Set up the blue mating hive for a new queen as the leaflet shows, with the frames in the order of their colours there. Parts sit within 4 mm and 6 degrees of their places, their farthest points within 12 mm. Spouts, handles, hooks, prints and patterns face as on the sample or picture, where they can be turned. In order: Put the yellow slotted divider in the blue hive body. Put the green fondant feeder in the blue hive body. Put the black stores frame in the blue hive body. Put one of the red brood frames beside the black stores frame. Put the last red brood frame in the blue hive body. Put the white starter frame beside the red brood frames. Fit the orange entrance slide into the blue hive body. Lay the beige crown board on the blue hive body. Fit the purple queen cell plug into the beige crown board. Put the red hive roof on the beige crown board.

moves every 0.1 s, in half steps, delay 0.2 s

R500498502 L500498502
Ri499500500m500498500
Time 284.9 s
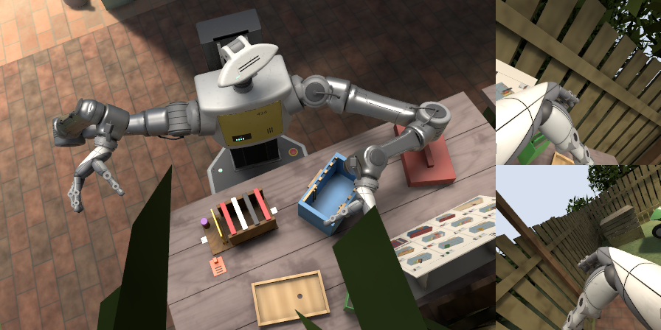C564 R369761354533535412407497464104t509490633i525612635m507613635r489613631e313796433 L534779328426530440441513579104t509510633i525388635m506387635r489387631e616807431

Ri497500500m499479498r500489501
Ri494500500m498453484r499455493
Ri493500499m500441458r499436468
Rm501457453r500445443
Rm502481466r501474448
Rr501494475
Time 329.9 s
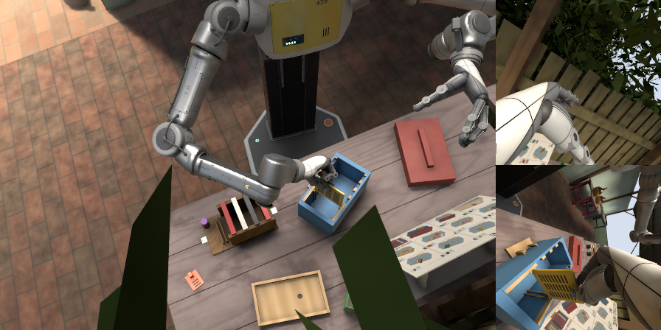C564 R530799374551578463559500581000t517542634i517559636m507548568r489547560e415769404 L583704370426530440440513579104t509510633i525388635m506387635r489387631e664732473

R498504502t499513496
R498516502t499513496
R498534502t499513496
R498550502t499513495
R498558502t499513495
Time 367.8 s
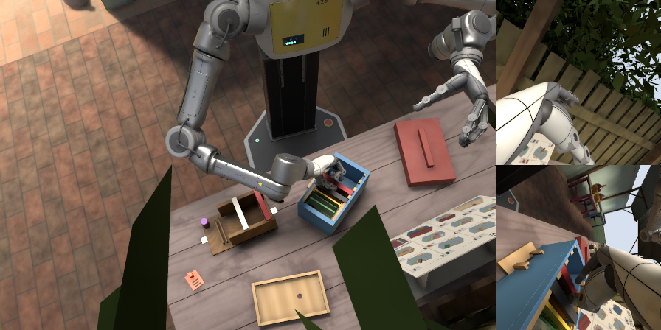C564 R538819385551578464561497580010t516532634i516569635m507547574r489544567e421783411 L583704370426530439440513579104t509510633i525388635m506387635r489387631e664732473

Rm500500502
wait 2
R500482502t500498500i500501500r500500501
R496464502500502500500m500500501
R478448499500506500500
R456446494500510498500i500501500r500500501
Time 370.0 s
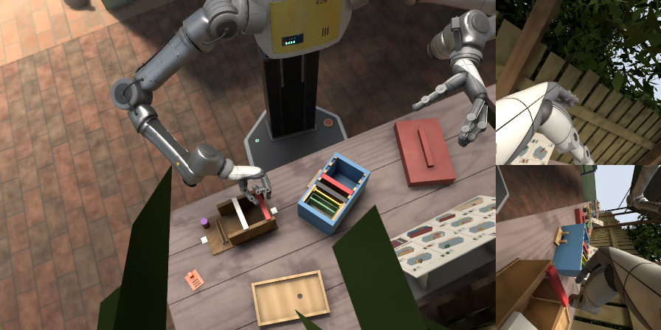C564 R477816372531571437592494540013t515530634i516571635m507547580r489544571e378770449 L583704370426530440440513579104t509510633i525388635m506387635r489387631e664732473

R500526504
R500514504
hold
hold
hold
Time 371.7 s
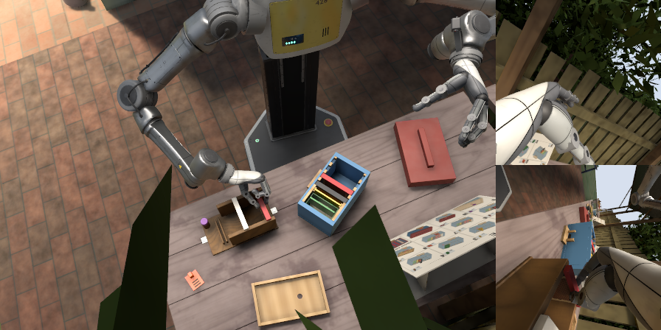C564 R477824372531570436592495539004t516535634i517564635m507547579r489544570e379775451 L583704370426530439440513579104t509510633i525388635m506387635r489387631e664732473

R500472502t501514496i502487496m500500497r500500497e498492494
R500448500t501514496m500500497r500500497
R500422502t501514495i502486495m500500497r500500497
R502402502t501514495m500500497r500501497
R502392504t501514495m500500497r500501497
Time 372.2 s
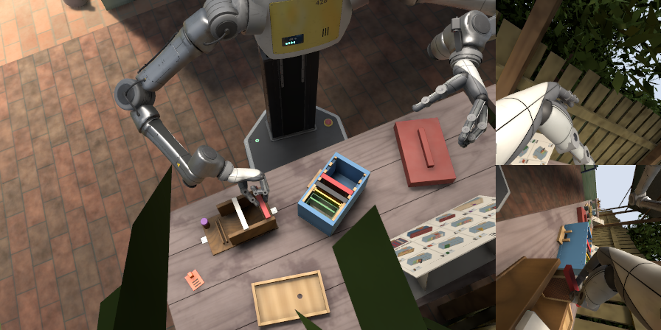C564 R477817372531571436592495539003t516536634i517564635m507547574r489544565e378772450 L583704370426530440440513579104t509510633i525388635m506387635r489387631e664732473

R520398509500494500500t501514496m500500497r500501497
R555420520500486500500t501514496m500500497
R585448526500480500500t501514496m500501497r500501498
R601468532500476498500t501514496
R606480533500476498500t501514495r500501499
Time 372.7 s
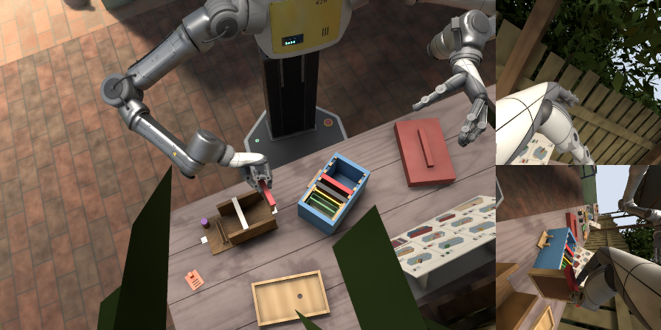C564 R484794374534571438590495544003t516536634i517564635m507547570r489545561e375757442 L583704370426530439440513579104t509510633i525388635m506387635r489387631e664732473

R606488535500474500500t501514495m500501499
R606492535500474500500t501514495
R606496535500474500500t501514496
R606498535502474498500
R606500535500474500500
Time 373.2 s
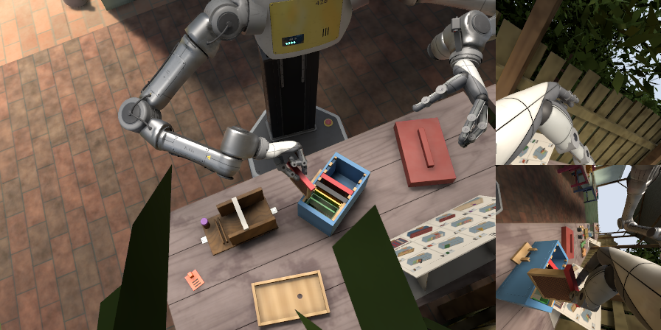C564 R511790382547571447578495562004t516536634i517564635m507549568r489546560e389763423 L583704370426530439440513579104t509510633i525388635m506387635r489387631e664732473

R602502534500476500500t501514496
R593504530500478500500t501514496
R573508525500482498500t501514496
R551510520500486498500t501514495
R527510513t501514495
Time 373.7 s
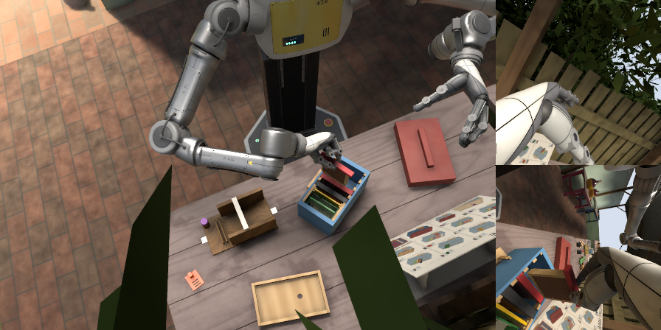C564 R538792390557571458563495577004t516536634i517564635m507549567r489546560e412770407 L583704370426530439440513579104t509510633i525388635m506387635r489387631e664732473

Rt501514495
Rt501514496
hold
hold
hold
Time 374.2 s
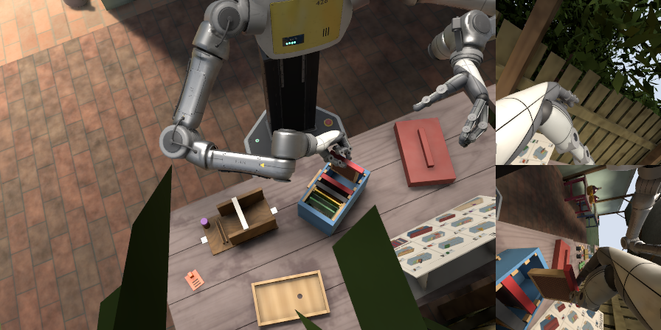C564 R543793392559571461559495580004t516536634i517564635m507549567r489546560e419773405 L583704370426530439440513579104t509510633i525388635m506387635r489387631e664732473

R498512502
R498526502498500500500
R498546504
R496558504
R498568502
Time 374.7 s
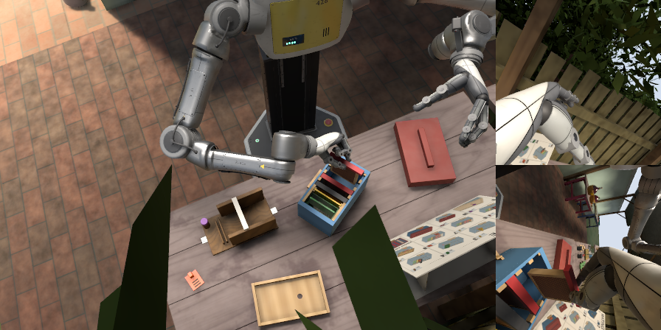C564 R543797392559570460559495580004t516536634i517564635m507549567r489546560e419775406 L583704370426530439440513579104t509510633i525388635m506387635r489387631e664732473

R498566502
R498556502
R498542502
R498528502
R498522504
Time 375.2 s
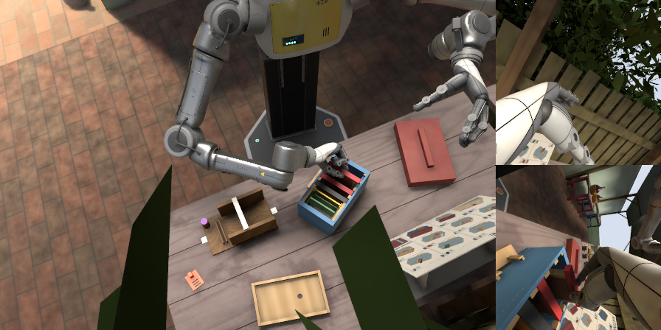C564 R543813392559570460559495580004t516536634i517564635m507549567r489546560e419783412 L583704370426530439440513579104t509510633i525388635m506387635r489387631e664732473

R498518502
R498518502
hold
R498502502
hold
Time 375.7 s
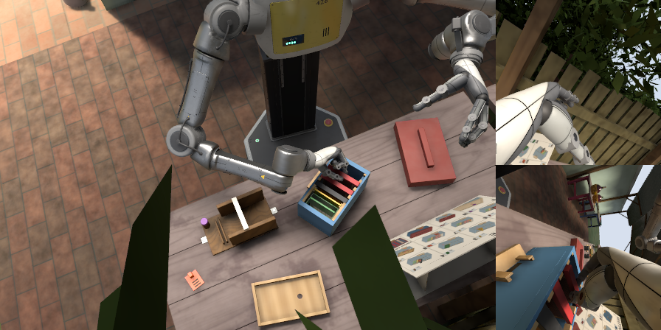C564 R543819392559570460559495580004t516536634i517564635m507549567r489546560e420786414 L583704370426530439440513579104t509510633i525388635m506387635r489387631e664732473

hold
Rt501507498i501493498
R498498502t500501500i500499500
Rt500499500i500501500
hold
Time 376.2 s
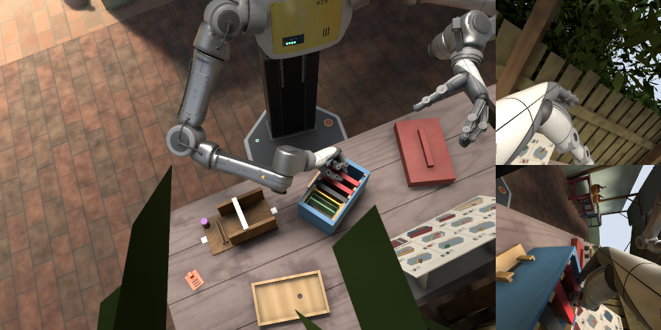C564 R543819392559570460560495580005t516536634i517564635m507549567r489546560e420786415 L583704370426530439440513579104t509510633i525388635m506387635r489387631e664732473

Rt500499500i500501500
hold
Rt499497500i499505500m500499505r500498505
Rm500499504r500497507
Rm499498508r500497507
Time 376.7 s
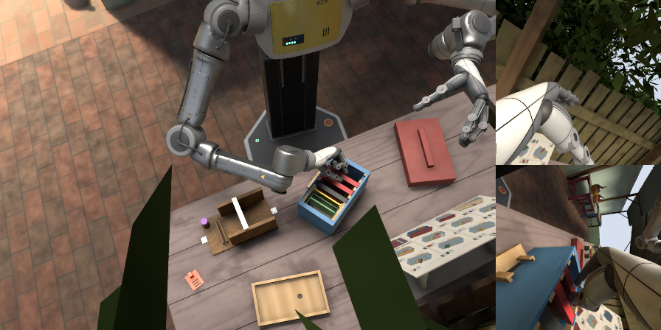C564 R543819392559570460560495580007t516534634i517566636m507549568r489546560e420786415 L583704370426530439440513579104t509510633i525388635m506387635r489387631e664732473

Rm499500504r500499506
Rr500500504
Rm500500502r500501503
Rm500500502
Rm500500502r500500501
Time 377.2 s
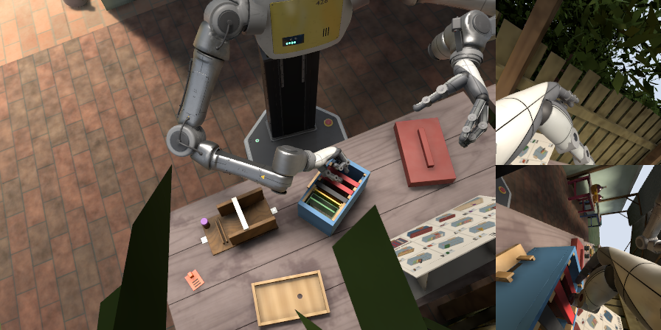C564 R543819392559570460560495580011t515532634i516571636m507548575r489543570e420786415 L583704370426530439440513579104t509510633i525388635m506387635r489387631e664732473

Rm500500502
Rm500500502
Rm500500502
R498488502t500498500i500501500m500500502
R498472502m500500502
R488456499
R468446491500504500500
R439452483500510498500
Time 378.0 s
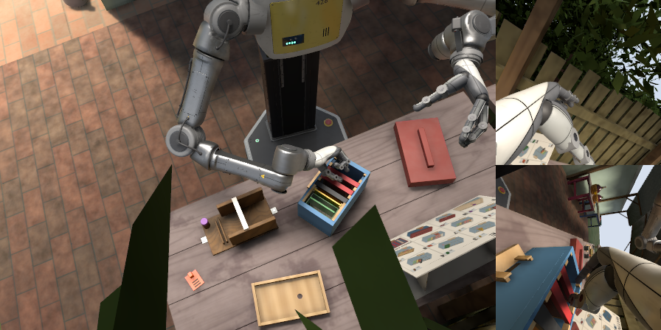C564 R543817392559570460560495580013t515530634i516571636m507547579r489543571e419785414 L583704370426530439440513579104t509510633i525388635m506387635r489387631e664732473

R411476474500516498500
R395496469500520500500
R390504467500520500500
R392504467500520500500
R392506465500520500500
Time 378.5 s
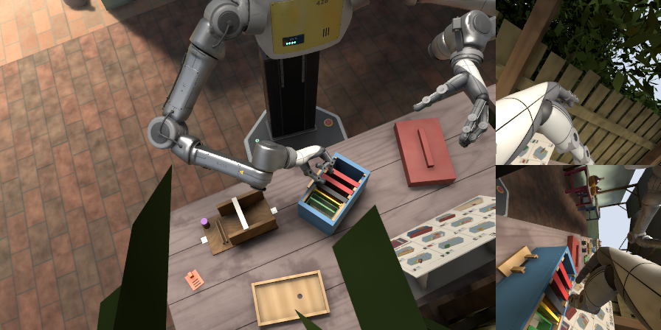C564 R526809387555570454567495574013t515530634i516572636m507547580r489543571e404778418 L583704370426530440440513579104t509510633i525388635m506387635r489387631e664732473

R392506467500520500500
R392506467500520500500e445486562
R392506467500520500500
R394506467500520500500
R394506467498520500500
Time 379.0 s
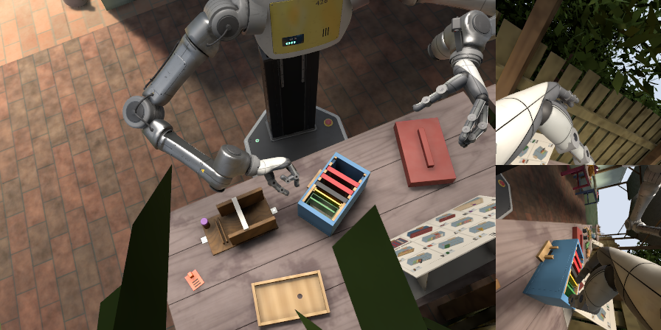C564 R498810378547570446579494561013t515530634i516572636m507547580r489543571e386772434 L583704370426530440440513579104t509510633i525388635m506387635r489387631e664732473

R394506467498520502500
R396506466500520502500
R403506468500520500500
R421516475500516500500
R449530484498510500500
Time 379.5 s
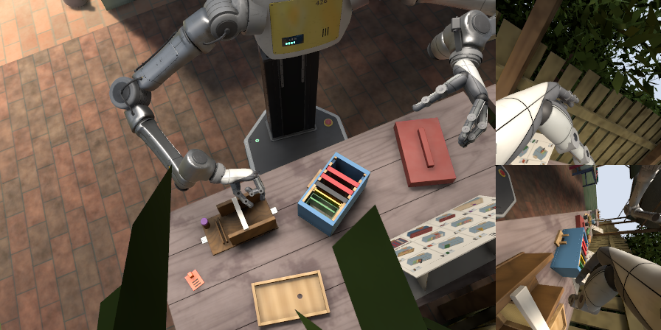C564 R470812368537571439588495547013t515530634i516572636m507547580r489543571e376767449 L583704370426530440440513579104t509510633i525388635m506387635r489387631e664732473

R474538493
R492536498
R500530502500502502500
R502528502
R502522504
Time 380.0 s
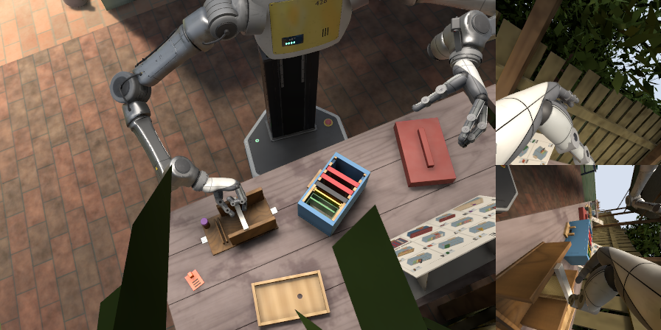C564 R458819364532570436591494540014t515530634i516572636m507547580r489543571e375771455 L583704370426530440440513579104t509510633i525388635m506387635r489387631e664732473

hold
hold
R500498502
hold
Rt500504500i500496500
Rt501505500i501494500
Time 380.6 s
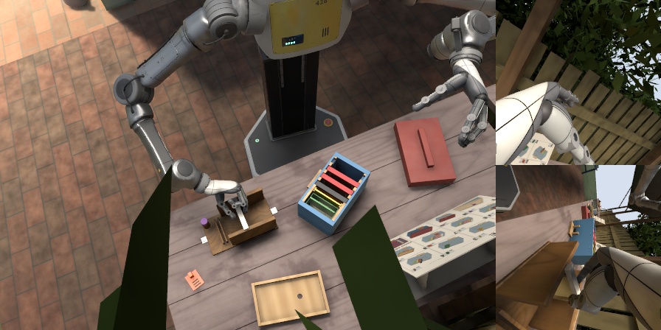C564 R458824364531570436592495539014t515530634i516572636m507547580r489543571e377773455 L583704370426530440440513579104t509510633i525388635m506387635r489387631e664732473

Rt501505500
Rt501504500i501494500
Rt500504500i500494500
Rt500499500i500498500
Rt500505498i500494497r500500499
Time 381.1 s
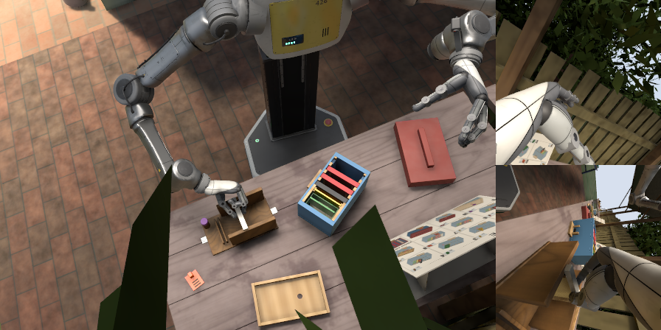C564 R458824364531570436592495539005t516535634i517566636m507547580r489543571e377773455 L583704370426530440440513579104t509510633i525388635m506387635r489387631e664732473

Rt501511497i502489496m500500497r500500497
Rt501516495i502487495
Rt501515496m500500496r500500497
R500488502t501515495i502487495m500500497r500500497
R500472502t501514496m500500497r500500497
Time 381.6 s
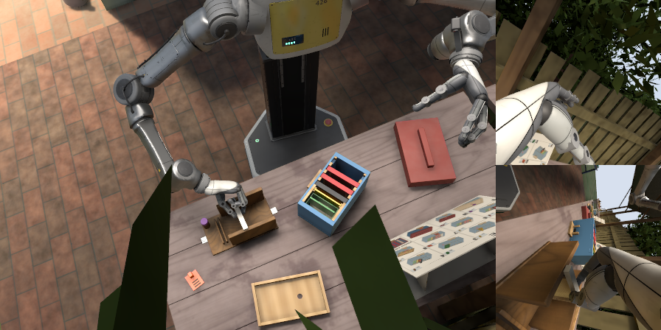C564 R458824364531570436592495539004t516536634i517563635m507547577r489543568e377773455 L583704370426530440440513579104t509510633i525388635m506387635r489387631e664732473

R500446502t501514496m500500497r500500497
R500420502t501514496m500500497r500501497
R502400502t501514496i502487496m500500497r500501497e479444487
R506388504t501514496m500500497r500501497
R529400513500494500500t501514496m500500497
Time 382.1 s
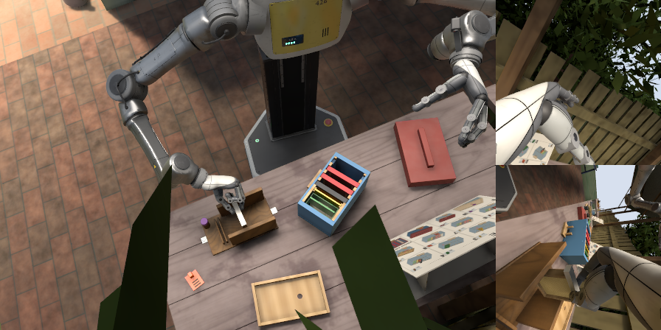C564 R458812364531570436592495539004t516536634i517563635m507547573r489544564e374766454 L583704370426530440440513579104t509510633i525388635m506387635r489387631e664732473

R563426525500488498500t501514495m500500497r500501498
R592454536500484498500t501514495m500501497
R604472542500482500500t501514495r500502499
R606484541500480500500t501514496
R608490543500480498500t500513496i502486495
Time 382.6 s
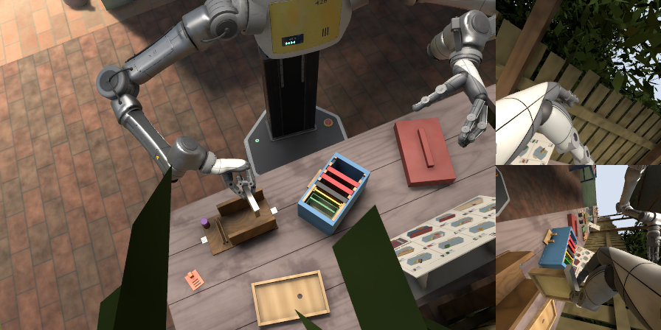C564 R472792369536570439589495546004t516536634i517564635m507548568r489545561e372754447 L583704370426530439440513579104t509510633i525388635m506387635r489387631e664732473

R608492543500480498500t500513496
R608494545500480500500t500514496e557536429
R608496545500480500500t500514496e565538429
R608498543500480498500t500514496
R608498543500480498500t500514495
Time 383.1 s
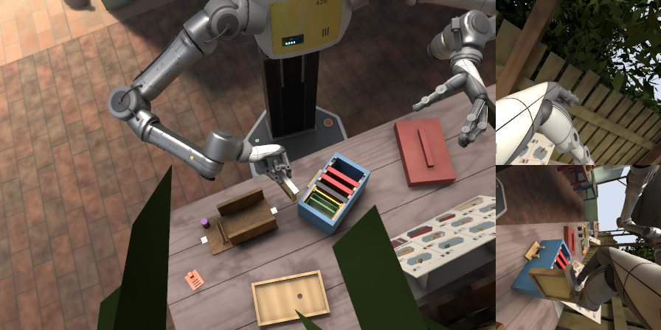C564 R500791380546570445580495560004t516536634i517564635m507548568r489547560e381758431 L583704370426530439440513579104t509510633i525388635m506387635r489387631e664732473

R608500543502480500500t500514495
R608500543502480500500t500514495
R606500543500480500500t500514496
R600502542500482498500t500514496
R592504538500484500500t500514496
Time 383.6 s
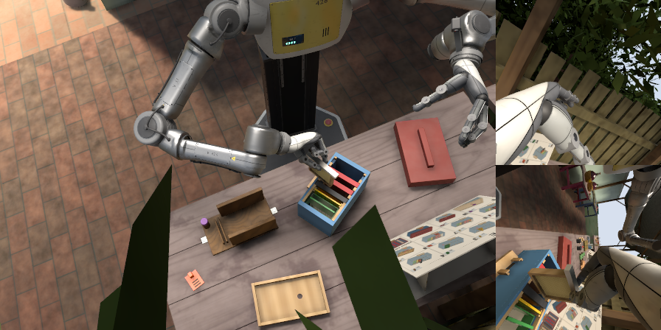C564 R528791391554570454568495573004t516536634i517564635m507548568r489547560e401766413 L583704370426530439440513579104t509510633i525388635m506387635r489387631e664732473

R573506531500486500500t500514496
R551508522500490500500t500514496
R527508515500494498500t500514495
R508504508t500514495
R500500504t500514495
